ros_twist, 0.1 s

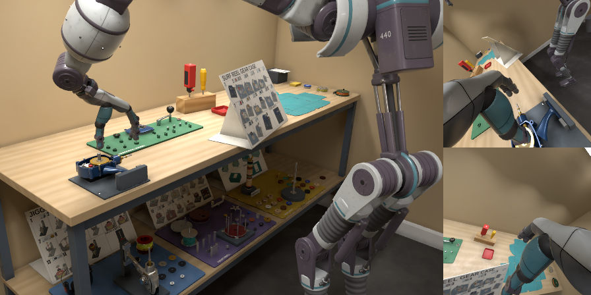R 597 68 567, 0 0 -100, 100 0 0, 119, tips 21 -14 152, 30 130 154, 6 130 155. L 295 740 127, 1 -1 -100, -34 94 -2, 100, tips 22 1 153, 34 -118 155, 9 -121 154. Base. Camera -923 989 584, 83 -42 -37, -44 -90 3

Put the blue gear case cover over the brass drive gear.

right_twist: {linear: {x: 0.000, y: 0.000, z: 0.000}, angular: {x: 0.00, y: 0.00, z: 0.00}}
right_gripper: {position: 0.119}
right_thumb: {thumb_x: 0.000, thumb_y: 0.000, thumb_z: 0.000}
right_index: {index_x: 0.000, index_y: 0.000, index_z: 0.000}
right_middle: {middle_x: 0.000, middle_y: 0.000, middle_z: 0.000}
left_twist: {linear: {x: 0.003, y: -0.229, z: 0.011}, angular: {x: 0.01, y: -0.02, z: 0.61}}
left_gripper: {position: 0.093}
left_thumb: {thumb_x: 0.001, thumb_y: -0.025, thumb_z: 0.002}
left_index: {index_x: 0.001, index_y: 0.010, index_z: 0.003}
left_middle: {middle_x: 0.000, middle_y: 0.000, middle_z: 0.000}
cmd_vel: {linear: {x: 0.000, y: 0.000}, angular: {z: 0.00}}
